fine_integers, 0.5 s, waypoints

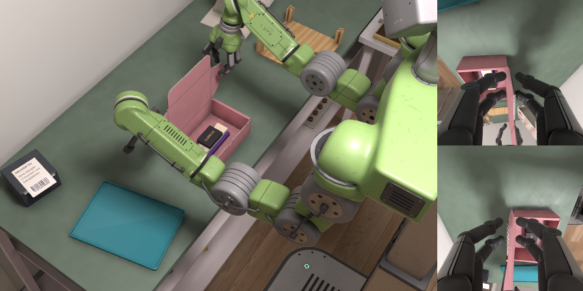R 615 -183 195, 12 10 -99, -99 0 -12, 21, tips 19 -19 147, 18 18 147, -18 17 147, -18 -18 147. L 614 122 171, 12 -44 -89, 99 0 13, 14, tips 19 15 146, 18 -14 146, -18 -15 146, -18 15 146. Base. Camera -34 810 1365, 33 -51 -80, -82 -57 3
61545,-18306,19502,-21203,20966,-230,2071,1863,-1882,14678,1842,1789,14662,-1842,1744,14683,-1842,-1828,14661,61430,12224,17128,19413,18901,-3161,1363,1854,1530,14618,1842,-1434,14612,-1842,-1461,14604,-1842,1532,14582,0,0,0

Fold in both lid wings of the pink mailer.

61552,-18037,17319,-21469,21685,791,100,1864,-763,14685,1842,854,14669,-1842,623,14693,-1842,-894,14668,61405,11125,14977,19425,19731,-4241,0,1854,360,14290,1842,-27,14048,-1842,-31,14059,-1842,58,14061,-1,-17,2
